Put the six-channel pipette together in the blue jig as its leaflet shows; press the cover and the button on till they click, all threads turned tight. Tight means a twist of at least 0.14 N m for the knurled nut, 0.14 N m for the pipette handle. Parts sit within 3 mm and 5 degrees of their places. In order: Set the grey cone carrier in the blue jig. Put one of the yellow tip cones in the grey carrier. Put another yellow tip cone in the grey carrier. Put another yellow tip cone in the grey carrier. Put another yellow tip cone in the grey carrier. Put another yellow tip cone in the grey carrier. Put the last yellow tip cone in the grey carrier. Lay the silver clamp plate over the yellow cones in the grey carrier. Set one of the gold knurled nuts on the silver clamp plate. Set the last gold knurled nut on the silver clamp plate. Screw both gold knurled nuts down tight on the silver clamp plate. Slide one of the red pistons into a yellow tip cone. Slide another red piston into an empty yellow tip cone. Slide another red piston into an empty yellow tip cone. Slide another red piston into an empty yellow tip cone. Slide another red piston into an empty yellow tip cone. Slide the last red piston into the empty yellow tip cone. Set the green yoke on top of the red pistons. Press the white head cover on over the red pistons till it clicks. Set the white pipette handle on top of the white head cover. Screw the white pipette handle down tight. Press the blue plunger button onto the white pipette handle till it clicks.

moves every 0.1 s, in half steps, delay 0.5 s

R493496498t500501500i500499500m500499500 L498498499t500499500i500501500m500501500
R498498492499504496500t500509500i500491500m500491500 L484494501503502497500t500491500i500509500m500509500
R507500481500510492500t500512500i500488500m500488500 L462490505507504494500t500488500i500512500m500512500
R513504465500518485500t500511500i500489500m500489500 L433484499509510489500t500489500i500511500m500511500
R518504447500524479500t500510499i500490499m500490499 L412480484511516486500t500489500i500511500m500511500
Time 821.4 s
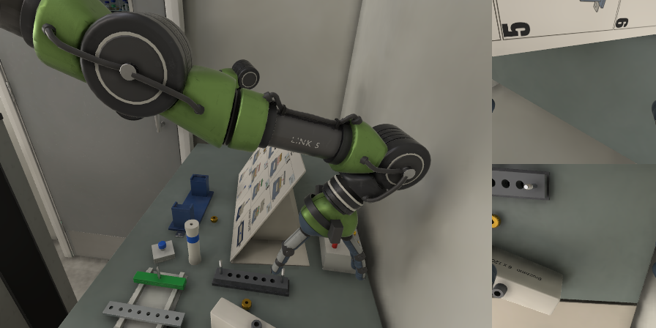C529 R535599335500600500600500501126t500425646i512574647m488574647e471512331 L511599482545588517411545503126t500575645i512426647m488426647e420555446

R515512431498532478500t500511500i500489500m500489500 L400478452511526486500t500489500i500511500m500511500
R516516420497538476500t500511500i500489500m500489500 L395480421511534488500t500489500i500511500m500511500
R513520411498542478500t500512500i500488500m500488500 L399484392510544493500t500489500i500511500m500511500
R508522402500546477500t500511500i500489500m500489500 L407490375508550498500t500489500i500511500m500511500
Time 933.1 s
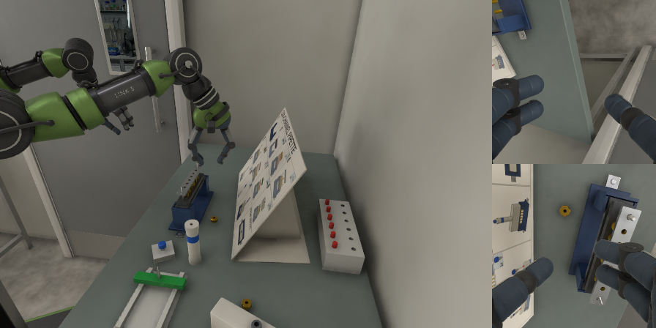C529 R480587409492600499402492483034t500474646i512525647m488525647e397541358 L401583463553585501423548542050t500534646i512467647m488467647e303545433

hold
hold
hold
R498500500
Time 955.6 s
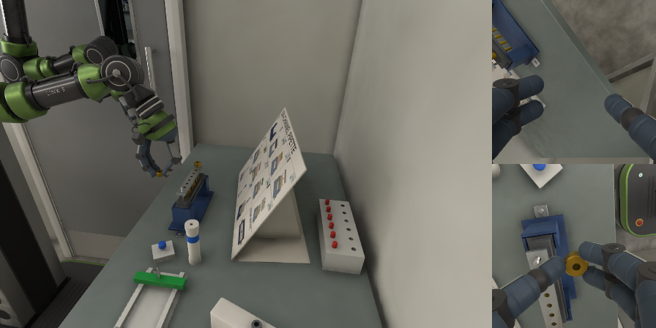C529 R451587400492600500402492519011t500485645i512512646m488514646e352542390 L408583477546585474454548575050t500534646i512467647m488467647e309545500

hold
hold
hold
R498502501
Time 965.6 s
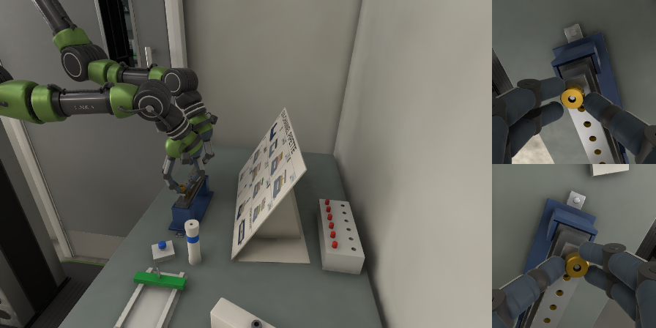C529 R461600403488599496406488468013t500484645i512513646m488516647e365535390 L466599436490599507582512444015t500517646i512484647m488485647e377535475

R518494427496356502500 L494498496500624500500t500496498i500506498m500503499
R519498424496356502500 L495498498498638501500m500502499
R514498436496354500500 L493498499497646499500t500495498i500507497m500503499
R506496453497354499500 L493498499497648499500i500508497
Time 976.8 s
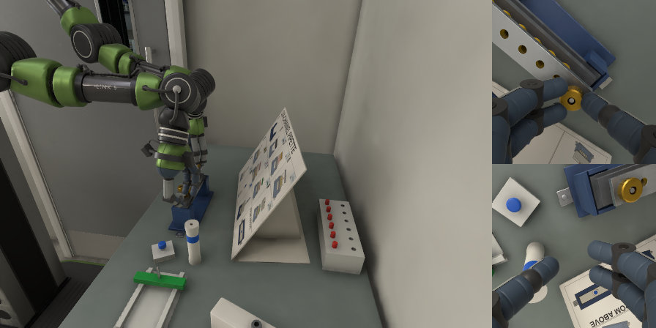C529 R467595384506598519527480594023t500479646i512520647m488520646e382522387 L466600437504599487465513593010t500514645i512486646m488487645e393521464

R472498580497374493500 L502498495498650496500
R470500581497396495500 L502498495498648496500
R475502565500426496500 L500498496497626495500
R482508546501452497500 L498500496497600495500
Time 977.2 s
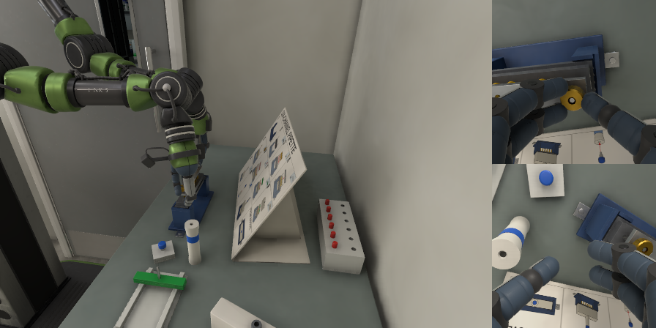C529 R467595385491598515448483584023t500479646i512520647m488520646e376528387 L466600437492599489547514587010t500515645i512486646m488488645e385528467

R490514525501476497500 L499498498498560496500t500494498i500504499m500501500
R493520512 L499498498499530498500t500496498
R495522503500498500500
R497520499
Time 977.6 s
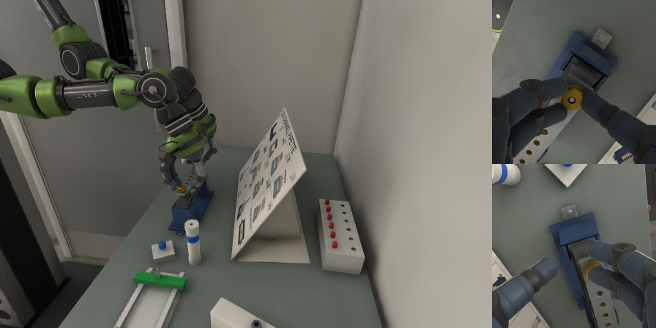C529 R463595396487599504405487527023t500479646i512520647m488520646e367534390 L466600436486599498597514522010t500515645i512486646m488488645e379534471

R497512499 Lt500496499
hold
hold
hold
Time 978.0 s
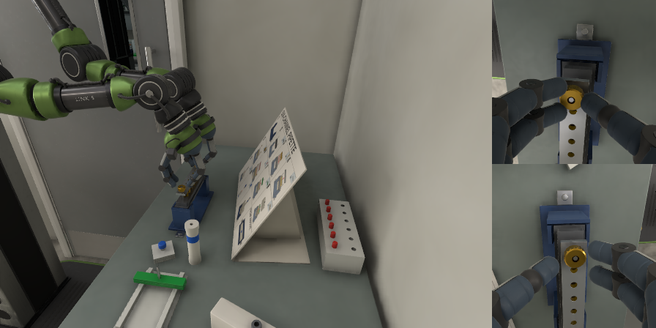C529 R461597402488599501401488506023t500479646i512520647m488520646e364535391 L466600436488599503597513478011t500514645i512486647m488487645e377535474

Rt500506500i500495500m500496501 L498500501t500498499i500502499m500501499
R498500501500502500500 Lt500500499i500501500m500501500
R498500501500504500500t500506500i500495500m500496500 Lt500502500i500498500m500498500
Rt500503499i500498499 L496496500t500503500i500497500m500497500
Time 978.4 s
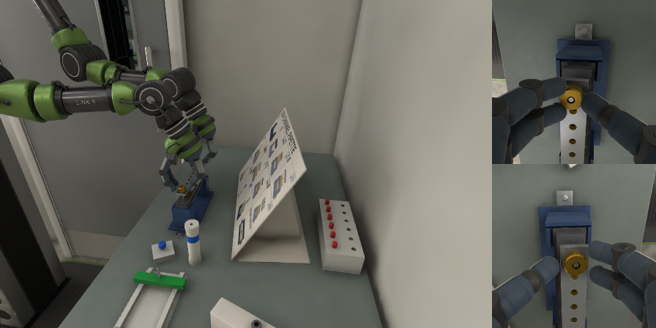C529 R461600402488599501401488506023t500479646i512520647m488520646e365535391 L466600436488599503596512477011t500514645i512485647m488487645e377535474

R497498499500508500500t500505498i500497499m500497499 L498488501t500504500i500496500m500496500
R497498499500514500500t500502499i500498500 L499478503500498500500m500496500
R497498499500530500500t500503499 L504472514500478500500i500497500
R499498498500550500500t500506498i500496499m500496499 L509470529500450500500t500502501m500498501
R498498496500578500500t500509497i500494498m500493498 L520478557500414500500i500499500m500498501
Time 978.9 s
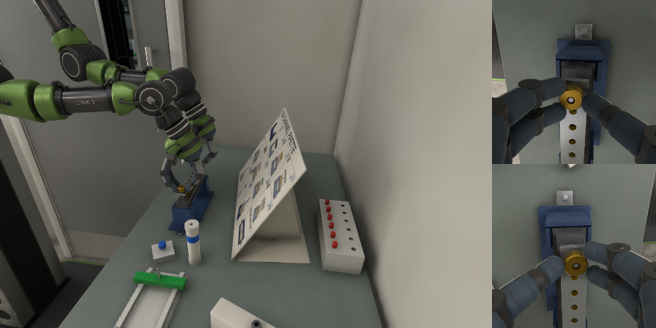C529 R461600403488599501401488507015t500484646i512515647m488516647e365535391 L466600436488599503597512477013t500515645i512485647m488487645e377535474

R498498496500602500500 L531486583500384500500m500498501
R496498495500622500500 L539494601502364499500t500501500
R496496497497636499500t500506498i500496498m500495498 L539498605502356499500
R494496496497644499500t500505498i500497498 L532498587502354499500
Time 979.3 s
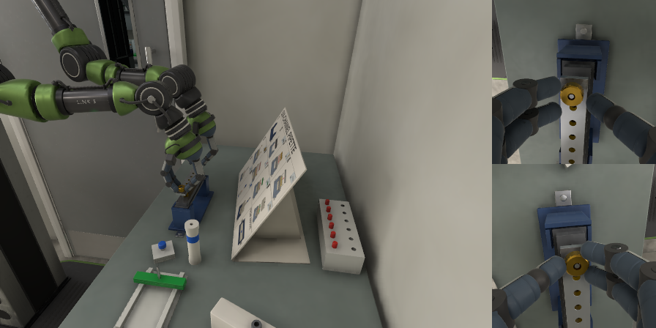C529 R461600402488599502402487514012t500485645i512514647m488515647e365535391 L467598436488599502597513479020t500519645i512481647m488483645e377535474

R493496499497648499500t500504499i500498499m500496499 L519498564502354499500
R493496499500650500500 L507496534502354499500
R491498500500650500500t500505498i500496499m500495498 L499496516503354501500
R491498500500650500500 L494496505503354501500
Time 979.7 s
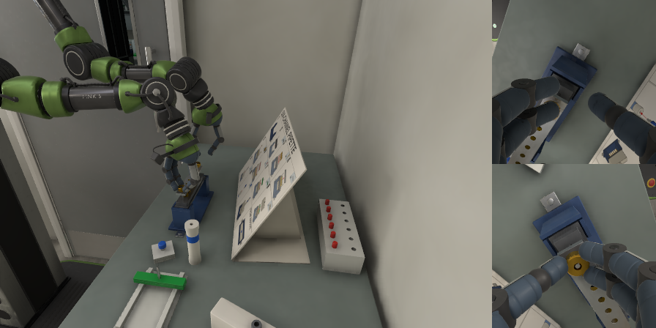C529 R461600402490599508421487560010t500487645i512513646m488515647e368533393 L471595447488599495593513535023t500521646i512480647m488481646e380534475

R492498502498648501500t500505498i500497499 L491496500501354502500
R492496502499648503500t500504499 L491496500501354502500
R493496503501648502500t500505498i500496498 L492498497501356502500
R495496503501648502500m500494498 L494498496501356502500
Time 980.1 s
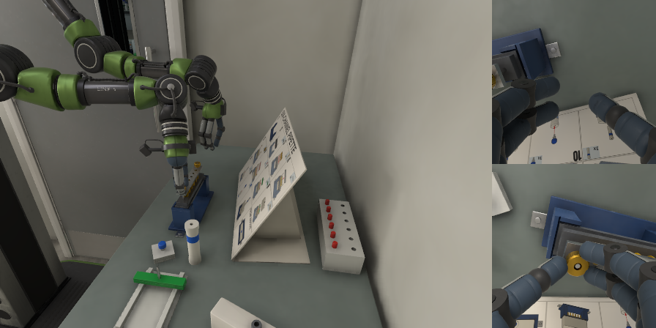C529 R461600402499599513491487599011t500486645i512513646m488515647e375528396 L476595459496599488536513592024t500521645i512480647m488481646e389528476

R495498504503648501500i500496499 L494498496501354502500
R495496504502650499500t500506498 L494496496500354500500
R495498504502650499500t500507498i500495499m500493498 L494496496500354500500
R497498504502650499500i500495498 L494496496500354500500
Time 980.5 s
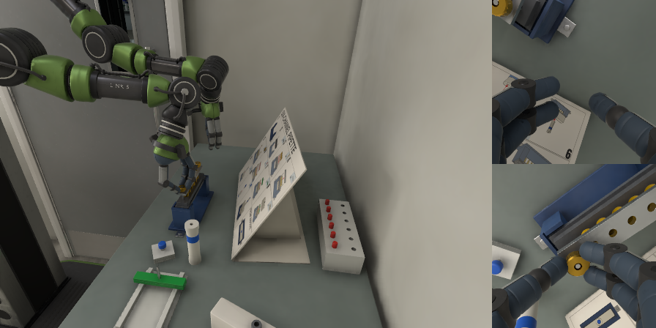C529 R460600402509599509568487572010t500486645i512513646m488515646e384520396 L475595460506599488456513589024t500521645i512480647m488481646e398520474

R499496503502650499500 L495496494501354502500
R499498503502650499500t500506498i500496498m500495498 L492496484498354501500
R501498502504650498500t500505499i500497499m500496499 L487496468498354501500
R503498501503650496500t500504499i500498500m500497499 L474496441498354501500
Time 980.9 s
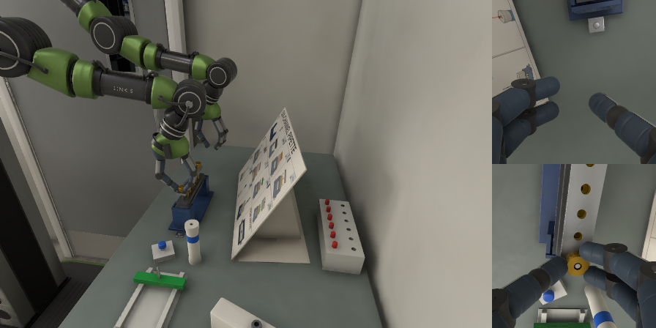C529 R460600403513599499599487497010t500486645i512513646m488515646e388516393 L475595459512599496405513528024t500521645i512480647m488481646e403515476

R504498500503650496500t500503499 L465496417498354501500
R504498500501650497500i500499500m500498499 L459498400500354500500
R505498497501652497500t500502499 L458500398500354500500
R505500497501650497500i500500499m500499499 L465502417499354498500
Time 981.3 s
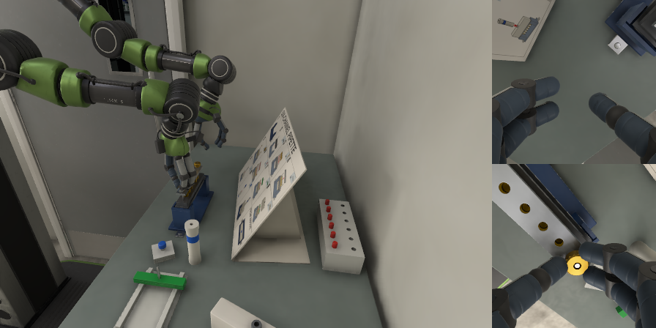C529 R460600403507599489564487424010t500486645i512513646m488514646e382522389 L475595458511599507415513448024t500521645i512480647m488481646e400519480

R505500496500646496500 L477506442497356499500
R503500496499626494500 L486514471496372497500
R501500497499600494500t500505498i500498499m500496499 L495520489496394497500
R499500498500562496500t500508497i500496499m500494498 L496522497499426498500
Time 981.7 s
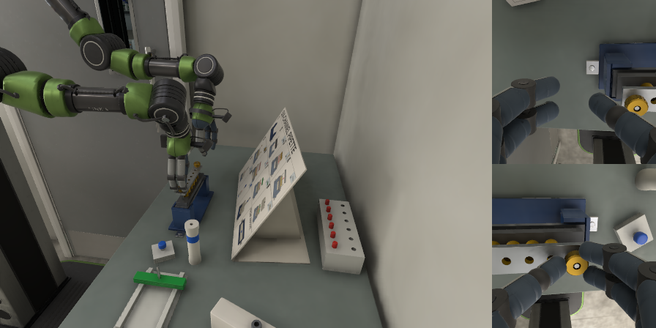C529 R461600403497599487485486402011t500485646i512513647m488515647e374530388 L471595447502599513481513403024t500521645i512480647m488480646e389529479

Rt500509497i500495499m500493498 L498520501499452498500
Ri500494498
hold
Rt500507497i500495498
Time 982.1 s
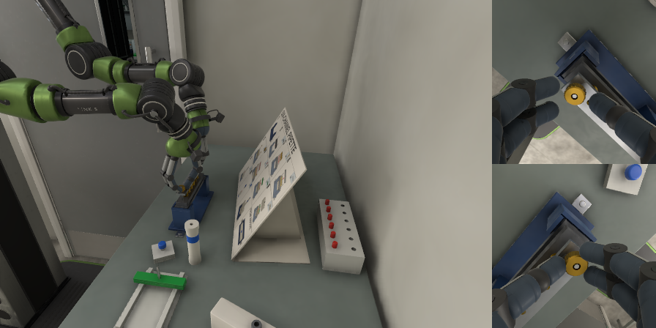C529 R461600403488599493418486444012t500485646i512513646m488515646e367534389 L467596436492599510558513419024t500521645i512480647m488480646e380534476

Rt500507498i500496499m500494498
Rt500506498i500497499m500495498
hold
Rt500503499i500498499m500497499 Lt500495500i500506500m500505500
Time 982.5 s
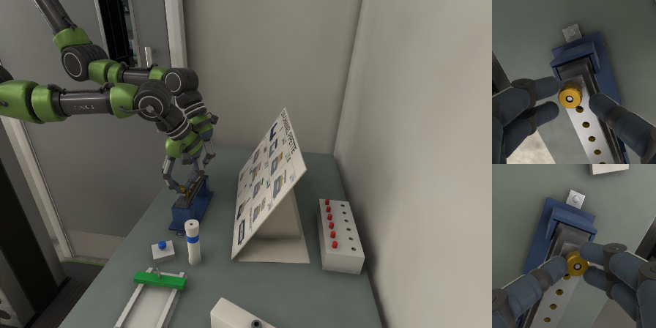C529 R461600403488599497406488468010t500486645i512513646m488514646e365535390 L466599436490599506582512444024t500521645i512480647m488480646e378535475

Rt500501500i500499500m500500501 L496500502
Rt500499500i500501500m500502500 L496502502500502500500t500495500
Rt500497500i500503500m500503500 Lt500498500m500501500
R498492501500488500500t500496500i500504500m500504500 L497500499500506500500t500495498i500504498m500503499
R499482503498466501500t500495500i500506500m500504500 L497498499500510500500t500494498i500505498m500504499
R502474499499432503500 L497498499500522500500t500497499i500503499m500502499
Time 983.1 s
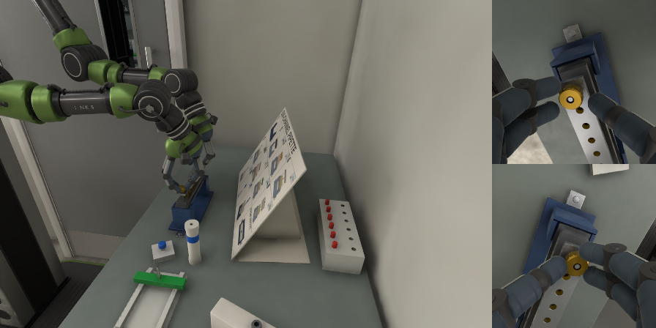C529 R461600403488599496406488468011t500486645i512513646m488514646e365535390 L466600436490599506582512445020t500519645i512482647m488482647e377535475

R503468492497398504500 L497496499500538500500t500497499i500504499m500502499
R506474475495372504500 L496496497500564500500
R512480455495360504500 L496498495500590500500t500496498i500505498m500503499
R516492435496356502500 L496498495500614500500
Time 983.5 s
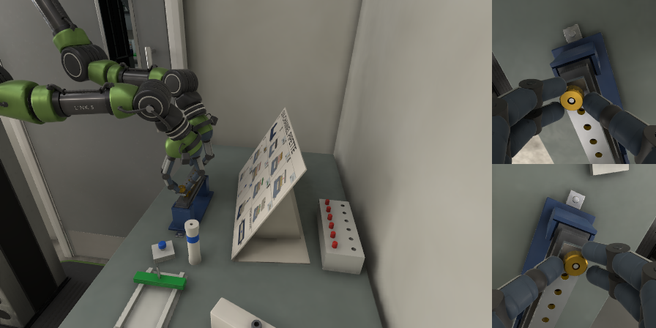C529 R461600403488599496407487466017t500482646i512516646m488518647e365535390 L466600436490599507581512443013t500515645i512486646m488486646e377536475

R519496424496356502500 L494498496500630500500
R517498428497354499500 L495496498500642500500t500496499
R511498444496354500500 L493496499498648501500i500506498
R503498463497354499500 L491496500498650501500t500495499i500507498m500503499
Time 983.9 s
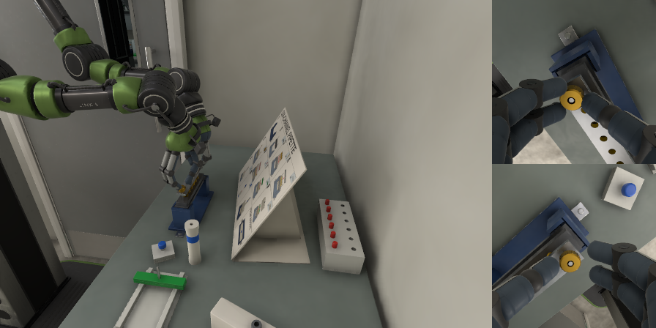C529 R462596400491599487440484421023t500479646i512520646m488520647e369533388 L466600436492599509565512425012t500515645i512486647m488487646e378535475

R496498482497356499500 L492496502498650501500t500494498m500504499
R493496490497356499500 L493496503498650501500i500508497m500505498
R493496494497356499500 L493496503498650501500
R493498494500354500500 L494496505501650502500
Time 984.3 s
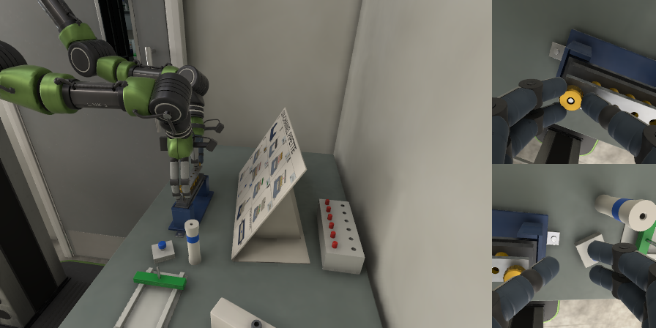C529 R465595389504598482517481403023t500479646i512520646m488520647e379525384 L466600435500599513498513401011t500514644i512485646m488487646e384532475

R495498494500354500500 L494498505501650502500
R497498493501354502500 L495498504503650501500
R497496495498356501500 L495498504502650499500
R498496496498356501500 L497496504502650499500
